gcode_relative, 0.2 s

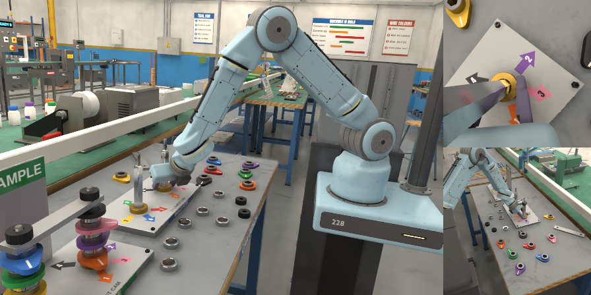R 210 -516 33, -42 -49 -77, -76 65 0, 43. Camera 1038 -144 404, -93 -26 -27, -28 96 6

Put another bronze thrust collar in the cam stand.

G91 G1 X-1.9 Y1.1 Z-1.2 A0.0 B0.0 C0.0 S53.7
